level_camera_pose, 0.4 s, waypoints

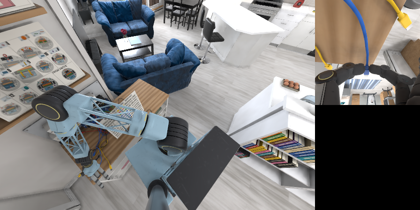R -519 1037 -14, -9 91 -40, 91 -9 -41, 7, tips 0 -18 158, 30 123 158, 0 13 160, -30 124 158. Base. Camera 1899, 0 84 54, 100 0 0
R370759246491591460591491459007t500500500i500500500m500500500r500500500 B500500500

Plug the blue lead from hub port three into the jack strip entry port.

R370756248490591460590491457000t500508496m500488493r500503497
